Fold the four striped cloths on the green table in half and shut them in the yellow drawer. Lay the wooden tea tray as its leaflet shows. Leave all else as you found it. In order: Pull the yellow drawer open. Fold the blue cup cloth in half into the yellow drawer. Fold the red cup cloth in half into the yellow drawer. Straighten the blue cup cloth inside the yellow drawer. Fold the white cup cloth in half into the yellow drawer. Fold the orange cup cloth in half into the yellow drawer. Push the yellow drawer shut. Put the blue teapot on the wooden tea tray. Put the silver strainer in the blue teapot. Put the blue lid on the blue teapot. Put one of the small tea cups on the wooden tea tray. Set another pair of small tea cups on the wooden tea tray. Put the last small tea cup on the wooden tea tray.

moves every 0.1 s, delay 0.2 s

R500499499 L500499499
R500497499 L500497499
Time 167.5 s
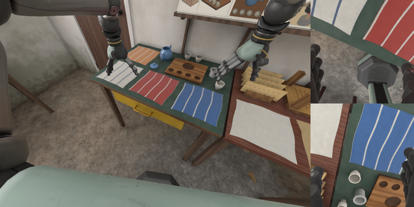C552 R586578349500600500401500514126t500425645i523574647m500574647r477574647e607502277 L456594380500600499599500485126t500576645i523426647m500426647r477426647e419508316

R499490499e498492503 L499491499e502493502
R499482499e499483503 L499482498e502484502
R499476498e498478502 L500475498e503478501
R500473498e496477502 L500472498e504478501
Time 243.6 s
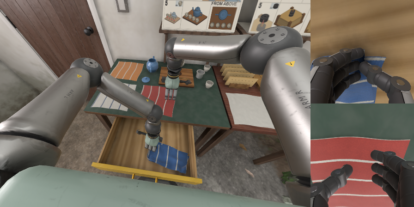C552 R524629370500600500486500401030t500475645i523522646m500523647r477523646e563533311 L495677309498600496539504592000t500502639i523495643m500490644r477493644e441559330

Lt500504503i500497502m500501501r500497502
Lt500504503i500497502
Lt500512504i500492502m500497502r500493502
Lr500493502
Li500494501m500496502r500492502
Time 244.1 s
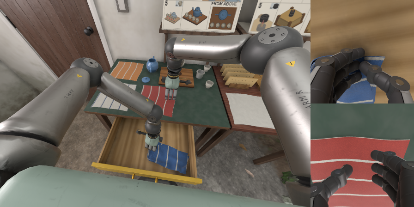C552 R524629370500600500486500401030t500475645i523522646m500523647r477523646e563532311 L495676309498600496539504592000t500505642i523494645m500490645r477493645e441559330

Lm500495502r500493502
Lt500506502m500495502r500494502
Lm500495502r500494502
L500499499t500507502i500498500m500493502r500494502
Lt500511502i500495500m500489502r500490502
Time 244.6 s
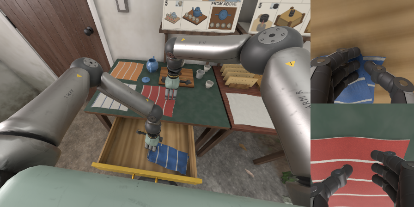C552 R524629370500600500486500401030t500475645i523522646m500523647r477523646e563532311 L495676309498600496539504592006t500512644i523488646m500489646r477488646e441559330

L499500499t500511501i500495500m500489501r500490501
L499498499t500510501m500491501
R500499499 L499495500t500508501m500493501r500494500
L500495500t500503500i500499500m500499500r500499499
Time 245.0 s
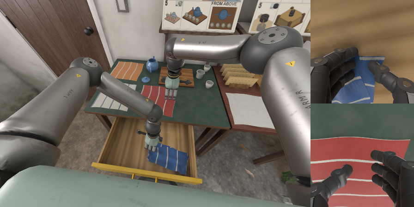C552 R524629370500600500486500401030t500475645i523522646m500523647r477523646e563532311 L495676309498600496539504592022t500520645i523484646m500480647r477480647e441559330

Lt500497499m500504499r500504499
Lt500495499m500505499r500506499
Lm500505499
L500499499500500499500
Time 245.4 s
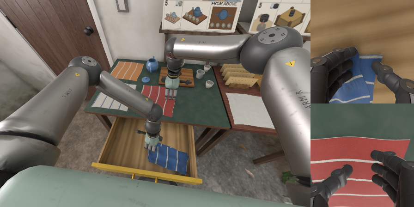C552 R524629370500600500486500401030t500475645i523522646m500523647r477523646e563532311 L495675309498600496539504592028t500524645i523482647m500478647r477478647e441558330

L500498499499500496500
L500497499499499493500
L500496499498497490500
L501495500497497488500
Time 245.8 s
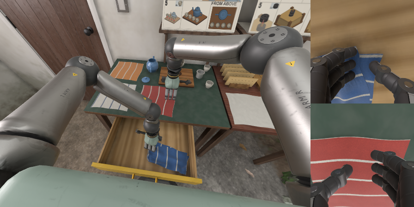C552 R524629370500600500486500401030t500475645i523522646m500523647r477523646e563532311 L495674309502600495539503592021t500520645i523482647m500482647r477482646e438558330

L501495500498498488500
L500496500498498489500
L500497499499498493500
hold
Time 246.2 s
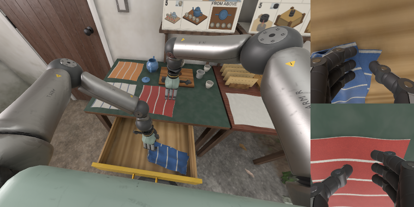C552 R524629370500600500486500401030t500475645i523522646m500523647r477523646e563532311 L496672309519598492536500593021t500520645i523482647m500482647r477482646e425559329

hold
hold
hold
hold
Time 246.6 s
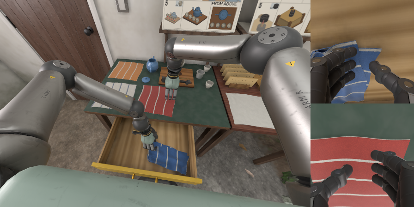C552 R524629370500600500486500401030t500475645i523522646m500523647r477523646e563532311 L496672309523597492535500594021t500520645i523482647m500482647r477482646e419560328

L501500499
hold
L501499499
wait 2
L499501498
L499502497
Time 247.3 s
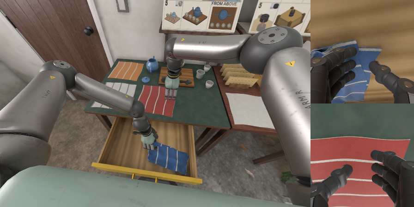C552 R524629370500600500486500401030t500475645i523522646m500523647r477523646e563532311 L496672309523597492535500594021t500520645i523482647m500482647r477482646e419560328

L498503496
L498503496
L498503496499501500500
L499503497
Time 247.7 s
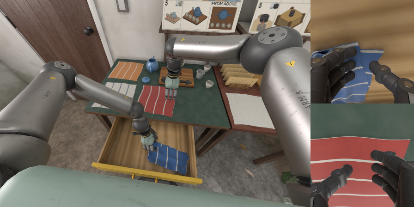C552 R524629370500600500486500401030t500475645i523522646m500523647r477523646e563532311 L496673308523597492534500594021t500520645i523482647m500482647r477482646e419561328

L499502498500500500500
L500500499
hold
hold
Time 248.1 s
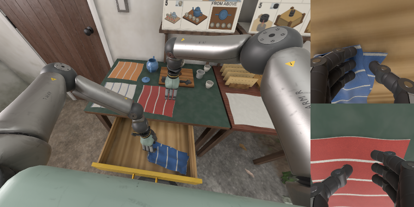C552 R524629370500600500486500401030t500475645i523522646m500523647r477523646e563532311 L495674307523597491535500594021t500520645i523482647m500482647r477482646e418562327

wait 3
L500500499
hold
L501500499
L501500499
hold
L500501499
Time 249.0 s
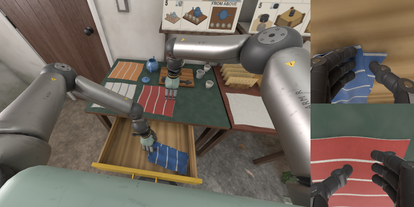C552 R524629370500600500486500401030t500475645i523522646m500523647r477523646e563532311 L495675307523597491535500594021t500520645i523482647m500482647r477482646e419562327

hold
L501501502
L502500505i500499501
L502500507i500499501
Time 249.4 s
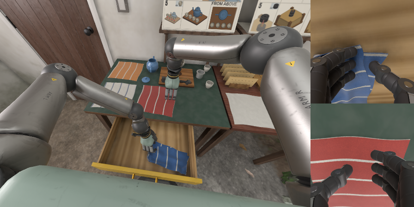C552 R524629370500600500486500401030t500475645i523522646m500523647r477523646e563532311 L495675307523597491535500594021t500520645i523483646m500482647r477482646e419562327

L503500507
L502500506
L502501506
L502500507
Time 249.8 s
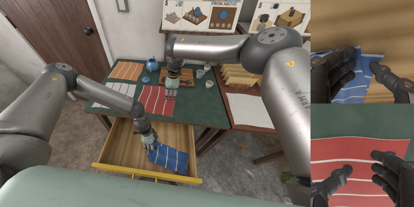C552 R524629370500600500486500401030t500475645i523522646m500523647r477523646e563533311 L496675310523597491535501594021t500520645i523482647m500482647r477482646e419562328

L502500507
L502500506
L502500506
L503500506
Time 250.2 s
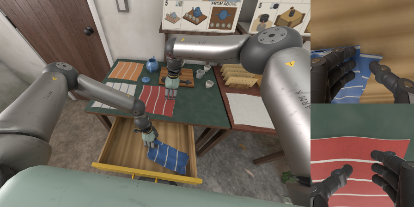C552 R524629370500600500486500401030t500475645i523522646m500523647r477523646e563533311 L497675313523597491535501594021t500520645i523481647m500482647r477482646e420562328

L503500506
L502500506i500501500
L502500506
L502500504
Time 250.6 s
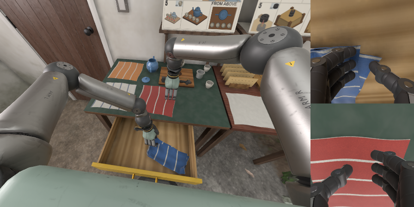C552 R524629370500600500486500401030t500475645i523522646m500523647r477523646e563532311 L498675316523597491535501594021t500520645i523481647m500482647r477482646e421561328

hold
hold
hold
L500497499500501500500m500499500
L501496499500503501500
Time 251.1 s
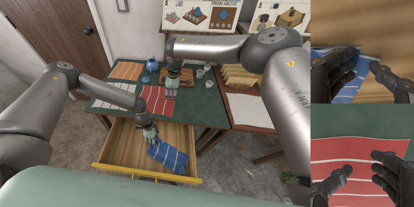C552 R524629370500600500486500401030t500475645i523522646m500523647r477523646e563532311 L498675317523597491535500594021t500520645i523482647m500482647r477482646e421561328

L501496499499505501500
L501498499499507502500t500502500i500498500m500498500r500498500
L501499499499508503500t500505500i500494500m500495500r500494500
L502499499499508503500
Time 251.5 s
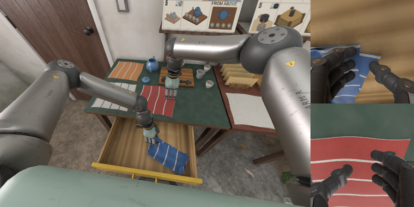C552 R524629370500600500486500401030t500475645i523522646m500523647r477523646e563532311 L498674317521597489540502592021t500520645i523482647m500481647r477482646e422560328

L502499499498509502500t500504500
L501500499498509502500
L502500498498509503500
L503500498499509503500
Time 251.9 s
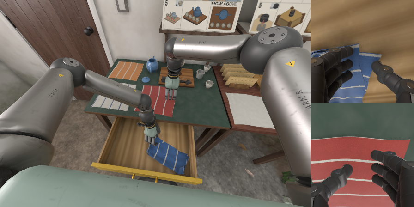C552 R524629370500600500486500401030t500475645i523522646m500523647r477523646e563532311 L499674317516598484552506586030t500525645i523477647m500477647r477476646e427559329

L503500498499508503500
L502500498499507502500
L502500498499506502500
L501501498499506502500
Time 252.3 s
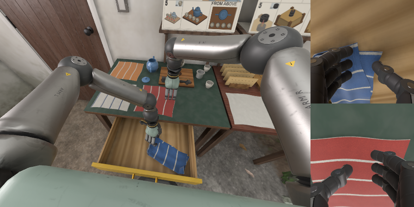C552 R524629370500600500486500401030t500475645i523522646m500523647r477523646e563532311 L500674316509598481562510578031t500525645i523476647m500476647r477476646e433558330

hold
hold
hold
L500500499
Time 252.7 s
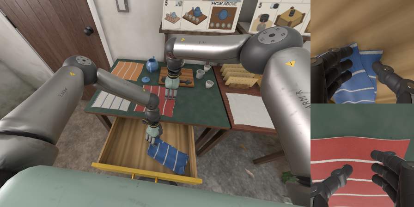C552 R524629370500600500486500401030t500475645i523522646m500523647r477523646e563532311 L500674316506598479566512574031t500525645i523476647m500476647r477476646e437558330

L500502499
L499504498
L499504497499500500500
L499503498
hold
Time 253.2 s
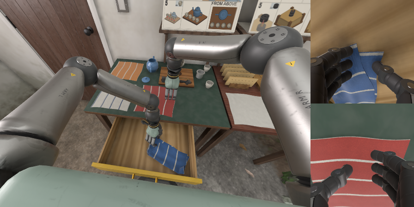C552 R524629370500600500486500401030t500475645i523522646m500523647r477523646e563532311 L500676316506598479566512574031t500525645i523476647m500476647r477476646e437558330

hold
L499502498t500501501
hold
hold
L499501498t500502501
hold
L499502498
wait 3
L499502498500500500500t500502501
L499502498500501499500
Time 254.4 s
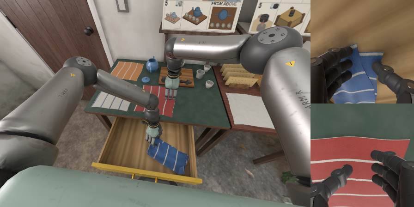C552 R524629370500600500486500401030t500475645i523522646m500523647r477523646e563533311 L500676316507597479566512574031t500525645i523476647m500476647r477476646e436558330

L499502498500501498500
L499502498500500499500
L500502498
Lt500502501
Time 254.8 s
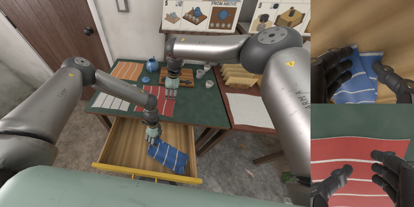C552 R524629370500600500486500401030t500475645i523522646m500523647r477523646e563532311 L499676316509597479567510573031t500525645i523477647m500476647r477476646e435559330

Li500499500
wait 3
L500502498500500500500
L500502498500500498500
Lt500499500m500501500
L499502497500500500500t500494498i500502499m500503499r500503499
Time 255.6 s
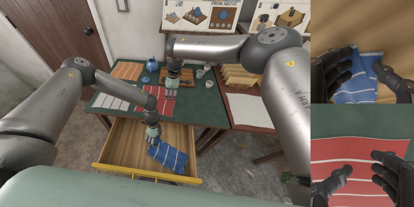C552 R524629370500600500486500401030t500475645i523522646m500523647r477523646e563532311 L500676316509598480567509574031t500525645i523476646m500476647r477476646e434559330

L499502496t500485495i500507499m500508498r500507498
L498501496t500476490i500511497m500512496r500512496
L499501497500500501500t500471486i500516496m500516495r500516495
L499501497t500477488i500515496m500514495r500514496
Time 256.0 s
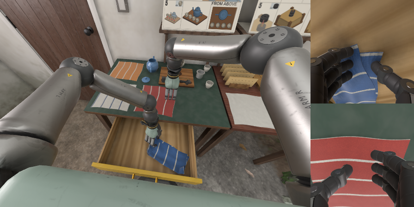C552 R524629370500600500486500401030t500475645i523522646m500523647r477523646e563532311 L499676315510598480567508574025t500521644i523478645m500479646r477478646e434559330

L499500497500500501500t500489496i500509498m500508498r500508499
L499500497t500517510i500492505m500495504r500492505
L499501498501500501500t500517510i500492505m500497503r500493505
L499502497501500502500t500512507i500493504m500497502
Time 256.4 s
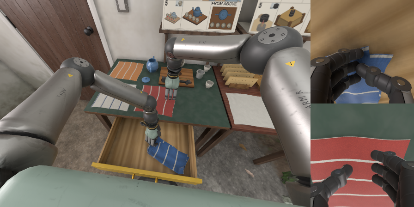C552 R524629370500600500486500401030t500475645i523522646m500523647r477523646e563532311 L498676314508598480567509574000t500499635i523494641m500489643r477493641e434559330

L498503497t500506504m500499501
L498503497500500501500t500503501i500494503
L498503497500500501500t500495499i500498502m500504499r500504499
L498503497t500487494i500503500m500509497r500509497
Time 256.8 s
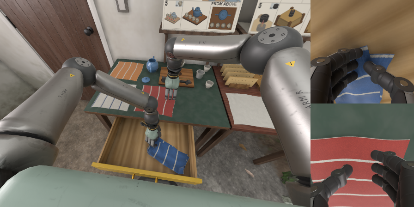C552 R524629370500600500486500401030t500475645i523522646m500523647r477523646e563532311 L498676314506598481567510574008t500511643i523492643m500486646r477486646e435559330

Lt500484493i500504499m500510496r500510496
Lt500488495i500503500
L500502500500500500500t500496499i500501501m500504499r500502500
Lt500511505i500492505m500498502r500493504
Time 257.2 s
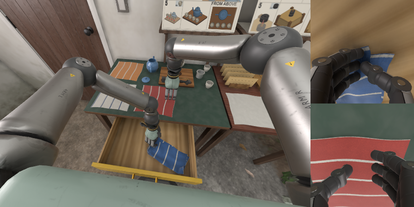C552 R524629370500600500486500401030t500475645i523522646m500523647r477523646e563533311 L498676313505598482567510574000t500504640i523494643m500490645r477493644e436559330

Li500490506m500498502r500492504
L500499499t500511504i500488506m500497502
Lt500508503i500487506
L499500499t500507502i500488504r500498500
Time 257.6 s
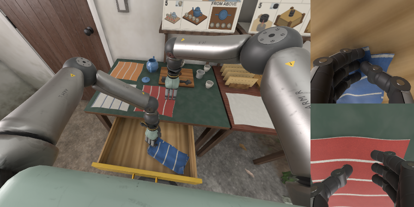C552 R524629370500600500486500401030t500475645i523522646m500523647r477523646e563533311 L498676314505598482567510574000t500507642i523494644m500489646r477491646e436559330

L499499499t500507502i500487504m500499500r500497500
L499498498t500506501i500488503r500498500
Lt500505501i500490502
L500499499t500502500i500494501
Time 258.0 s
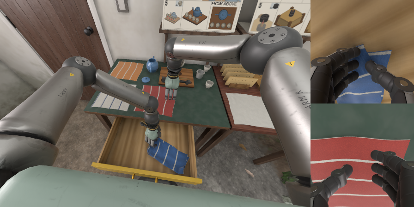C552 R524629370500600500486500401030t500475645i523522646m500523647r477523646e563532311 L498675313505598482567510574010t500514645i523486647m500487647r477488647e436558330

Lt500499499i500498500
Lt500498500i500501500
Lt500499499i500501499m500498499r500498500
L501499500500499500500t500504500i500501498m500494500r500494500
L501498501501497500500t500507500i500498498m500491500r500491500
